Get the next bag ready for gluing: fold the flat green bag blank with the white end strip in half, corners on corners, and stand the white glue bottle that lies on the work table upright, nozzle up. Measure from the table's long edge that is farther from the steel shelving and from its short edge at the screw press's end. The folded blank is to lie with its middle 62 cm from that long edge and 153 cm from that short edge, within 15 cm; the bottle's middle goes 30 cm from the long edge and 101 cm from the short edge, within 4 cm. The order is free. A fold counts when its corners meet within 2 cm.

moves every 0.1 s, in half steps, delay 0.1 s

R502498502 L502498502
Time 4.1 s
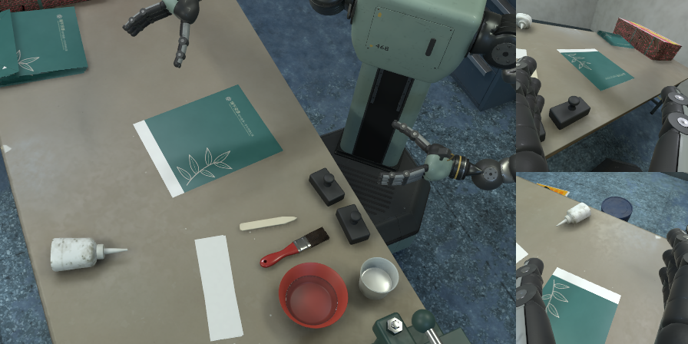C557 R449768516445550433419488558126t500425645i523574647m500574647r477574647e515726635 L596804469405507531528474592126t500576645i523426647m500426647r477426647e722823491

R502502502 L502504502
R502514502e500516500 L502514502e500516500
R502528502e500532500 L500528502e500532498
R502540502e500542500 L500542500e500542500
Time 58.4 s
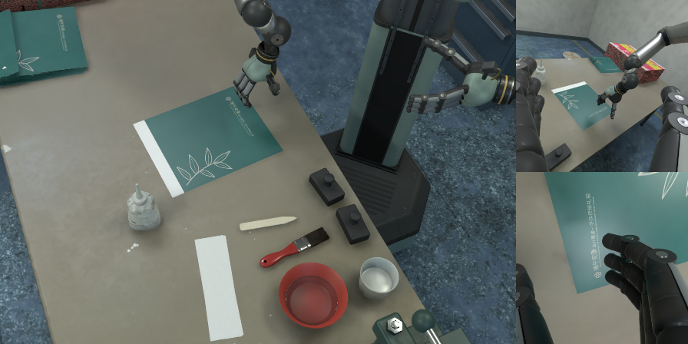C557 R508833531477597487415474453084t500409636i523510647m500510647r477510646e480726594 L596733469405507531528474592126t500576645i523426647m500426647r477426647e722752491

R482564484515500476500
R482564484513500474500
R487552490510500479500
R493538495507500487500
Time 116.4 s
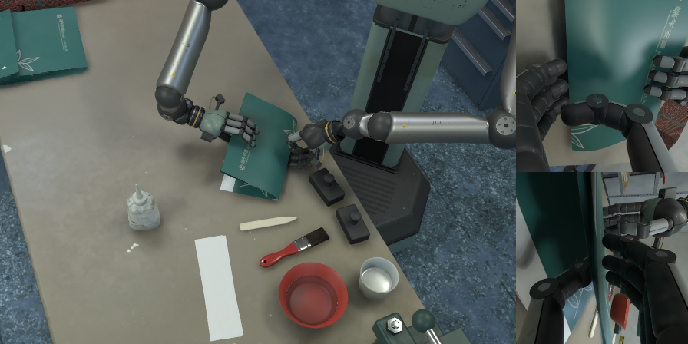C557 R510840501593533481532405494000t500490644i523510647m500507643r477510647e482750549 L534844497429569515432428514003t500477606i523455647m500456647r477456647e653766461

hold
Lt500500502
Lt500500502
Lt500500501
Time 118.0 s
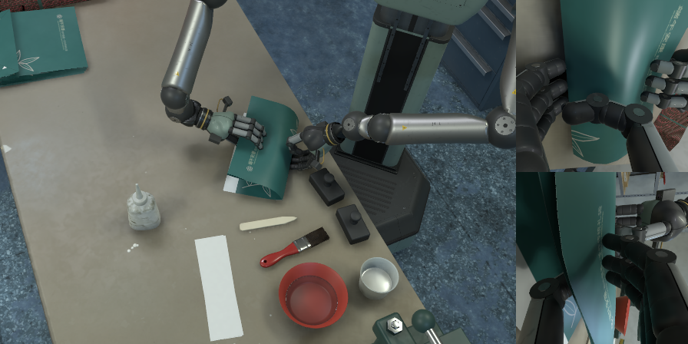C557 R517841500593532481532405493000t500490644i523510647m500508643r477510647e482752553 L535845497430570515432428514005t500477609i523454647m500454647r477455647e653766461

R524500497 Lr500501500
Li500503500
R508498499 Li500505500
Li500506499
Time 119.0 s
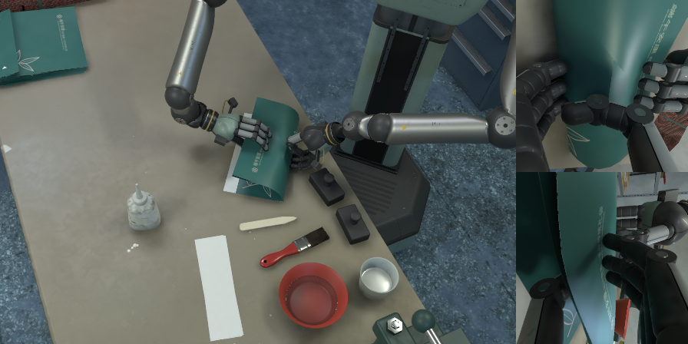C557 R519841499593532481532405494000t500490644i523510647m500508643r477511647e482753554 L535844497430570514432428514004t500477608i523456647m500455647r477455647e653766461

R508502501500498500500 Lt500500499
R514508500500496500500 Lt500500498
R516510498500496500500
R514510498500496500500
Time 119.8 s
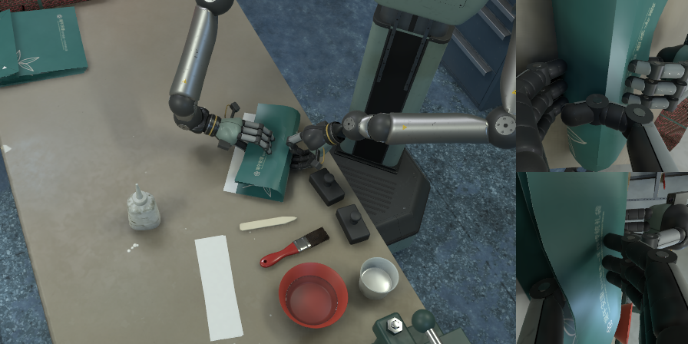C557 R521845499593532484531405494001t500489645i523511647m500508643r477511647e484755549 L535844497430570514432428514004t500477607i523456647m500455647r477454647e653766461

Lt500500502
Lt500500502
Lt500500501
Lt500500499
Lt500500497
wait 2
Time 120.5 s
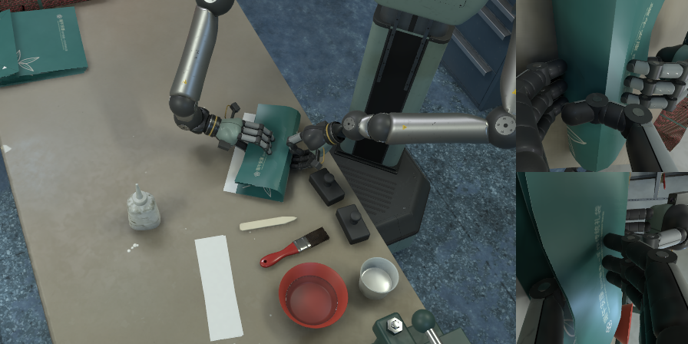C557 R521845499593532484532405494001t500489645i523511647m500508643r477511647e484755549 L535844497430570514432428514004t500477606i523456647m500455647r477454647e653766461

Lt500501500
hold
R506504501 Lt500500501
R506508501 Lt500500501
Lt500500502
R504502502 Lt500500502
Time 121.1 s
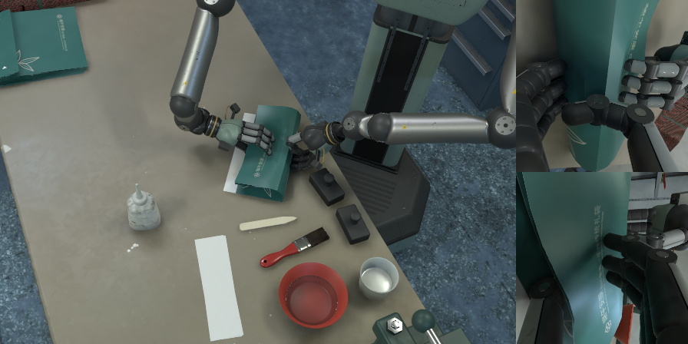C557 R521846499593532484531405494001t500489645i523511647m500508643r477511647e485756549 L535844497430570514432428514005t500477607i523456647m500455647r477454647e653766461

hold
Lt500500499
Lt500500498
R504504502500498496500
R502506502499498490500
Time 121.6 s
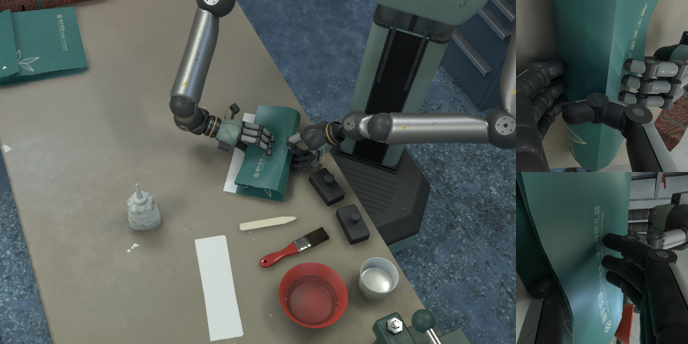C557 R521846499594532484531405494001t500489645i523511647m500508643r477511647e486756547 L535844497430570514432428514005t500477607i523456647m500455647r477454647e653766461

L500500500
Rt500511495
Rt500513493 Lt500500501
Rt500514493
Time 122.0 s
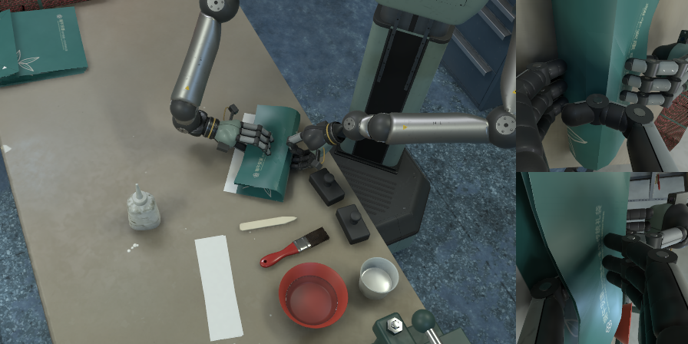C557 R521846499594529484528404495000t500491645i523511647m500508643r477511647e487757545 L535844497430570514432428514004t500477607i523456647m500455647r477454647e653766461

R506504501t500514492 Lt500500502
L500496502
Rt500509495 L507472507500500498500
Rt500512493 L512444515499500494500t500500499
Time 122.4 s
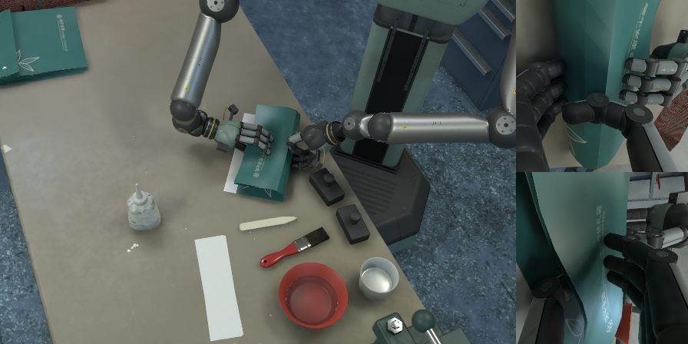C557 R521847499594529484528404495000t500492644i523511647m500509643r477512647e487757545 L535842498430570514431429514005t500477608i523455647m500455647r477455647e653765461

Rt500514491 L508430529499500492500t500500498
Rt500512492 L498432547499500492500
Rt500510494 L479452557499500492500
Rt500507496 L465476563499500492500
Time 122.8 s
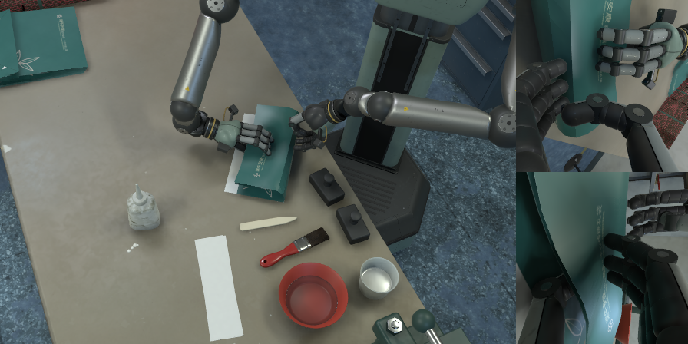C557 R521846499595529484528404495000t500492644i523511647m500509643r477512647e487757545 L534829506434574514427433515004t500477607i523456647m500455647r477455647e648761459

R504504503500500498500t500506497 L471506548497500494500
Rt500509496 L483530526498500496500t500500501
R504504503500500498500t500512493 L495544509
L502546502t500500502
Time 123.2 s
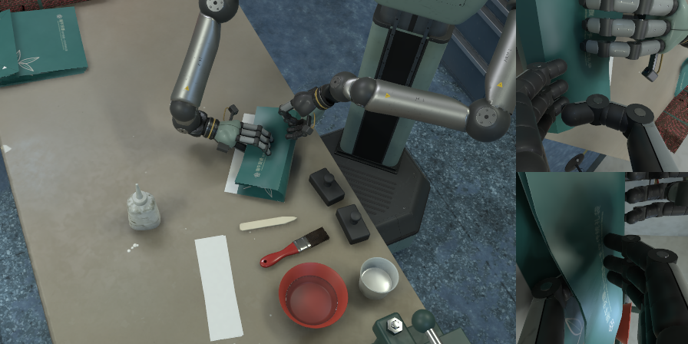C557 R521846499595528484528404495000t500492644i523510647m500509643r477512647e487757545 L530834513437577513425436515003t500477607i523456647m500456647r477456646e640763463

Rt500510494 L508544499
Rt500512493 L512540499
Rt500514492 L514536498t500500499i500498500
R504504502t500516490 L516538498t500500498
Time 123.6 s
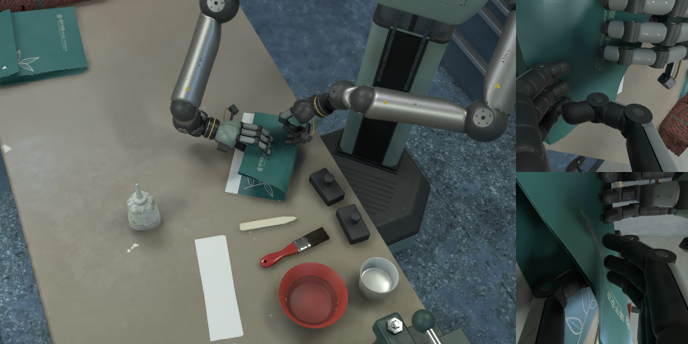C557 R521847499595528484528404496000t500492644i523510647m500509643r477512647e487757545 L531841513437577512425436515000t500477608i523461646m500459647r477460647e641766465

Rt500517489 L514538498
Rt500518488 L514536498
Rt500519487 L512532501
Rt500520486
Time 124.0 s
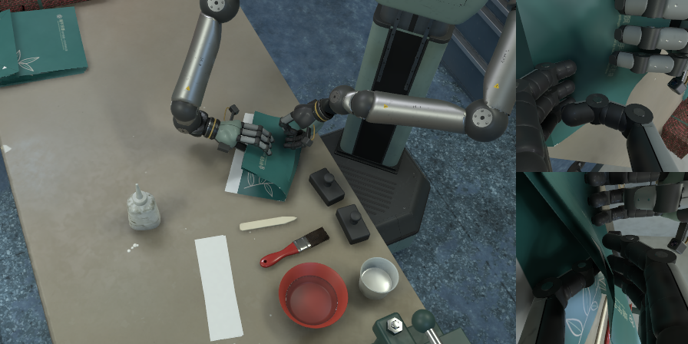C557 R521847499594529484529404496000t500494644i523510647m500511644r477511647e487757545 L531845513437576512425435516000t500477607i523466646m500464646r477464646e641767466

Rt500520486m500488496 Lt500500501
Rt500519486
Lt500500502
hold
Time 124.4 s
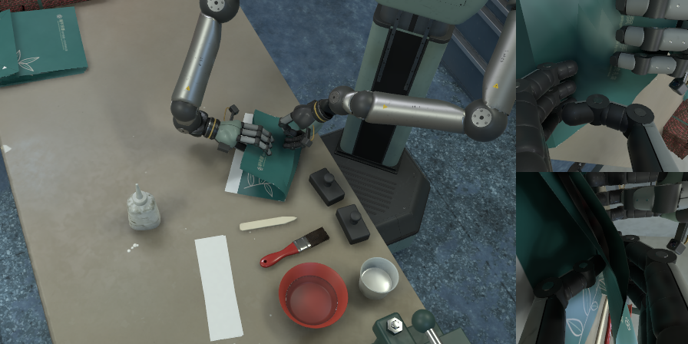C557 R521847499594529485529404496000t500496642i523510647m500513644r477512647e487757545 L531845513437576512425436516000t500477608i523467646m500464646r477465646e641767466

hold
Rt500516488m500487495 Lt500500499
Rt500515490 Lt500500498
Rt500513491
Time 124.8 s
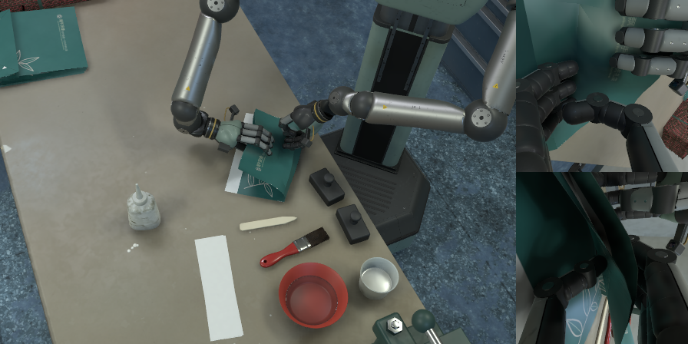C557 R521847499595529485528404496000t500497642i523510647m500514645r477512647e487757545 L531845512436576512425435516000t500477607i523467646m500464646r477465646e641767466

Rt500512493 L514514502
Rt500510495 L514494502
Rt500508496 L512468501
Rt500504497 L509442493504500502500t500500501
Rt500501499 L504428479503500506500
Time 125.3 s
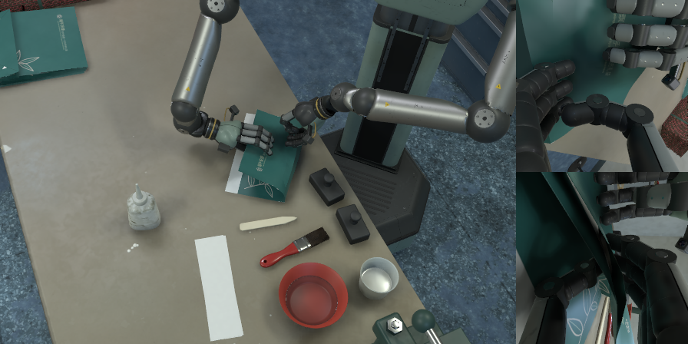C557 R521847499595528484527404495000t500497642i523510647m500514645r477514648e487758545 L532838512437576513425435516001t500477607i523460647m500458647r477458647e642764463

R500500504499500494500t500499500 L491432455503500510500t500500502
R497500504499500490500 L480446434503500510500
R496500502499500490500 L474466417503500510500
R497500504499500490500m500487495 L471478411501500510500t500500499
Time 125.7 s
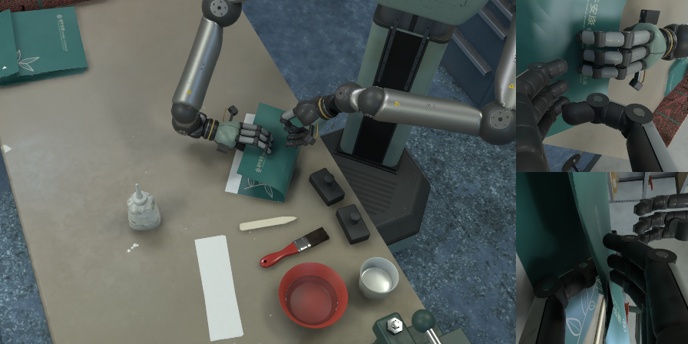C557 R521846499596523484522403496000t500495643i523510647m500513645r477514648e489759542 L528826498432572514430430514003t500477608i523456647m500456647r477456647e646758457

R497500504497500488500 L477484422501500508500t500500498
R497500504497500490500 L483488440501500506500
R498502504499500494500m500486495 L490492465500500504500
hold
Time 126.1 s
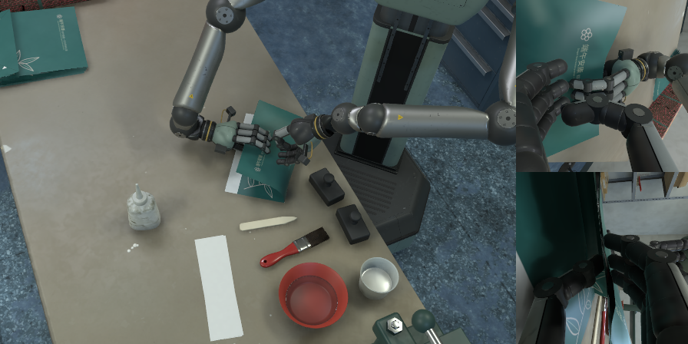C557 R520845499597516484516401497000t500495643i523510647m500512645r477513648e492761540 L523824485429569515433427514003t500477607i523456647m500456647r477456647e646755455

Rt500501499m500486494
Rt500502498m500486494 Lt500500501
R500504504t500503497
Lt500500502
Li500487500m500487500r500488500
Rm500486494 Li500492501m500492501r500492501
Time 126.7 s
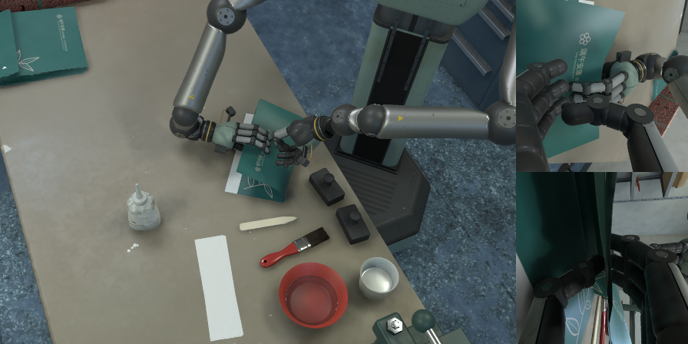C557 R520845499597516484516401498000t500495643i523510647m500512645r477513648e492761540 L523824485429569515433427514004t500477608i523456647m500456647r477456647e646755455

R498504504 Lt500500499i500493501m500493501r500493501
Rt500504498 Lt500500498i500495501m500495501r500495501
Li500494501m500495501r500495501
Li500494500m500495500r500495500
Li500494500m500495500r500495500
